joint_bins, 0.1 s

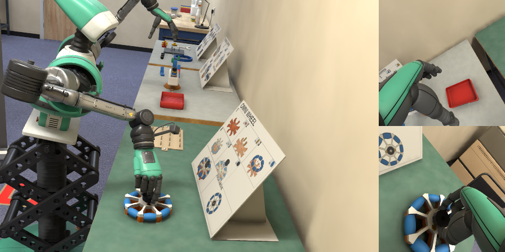R joints 62 122 -65 134 59 -76 106, 312 -532 44, 0 -1 -100, 19 -98 1, 16, tips 2 25 122, 18 68 124, 6 45 63, -10 43 56, -22 42 51. L joints 121 75 -58 111 92 -106 35, 419 330 348, 0 0 -100, -100 0 0, 96, tips 15 12 123, 21 -106 124, 4 -106 125, -13 -107 122, -28 -104 102. Torso joints 191. Base. Camera 171 -1469 663, 22 90 -38, 97 -18 13

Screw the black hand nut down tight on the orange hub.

128 127 129 127 129 125 130 4 130 128 128 128 128 128 128 128 128 128 128 128 128 128 128 128 128 128 128 128 128 128 255 128 128 128 128 128 128 128 128 128 128 128 128 128 128 128 128 128 128 128
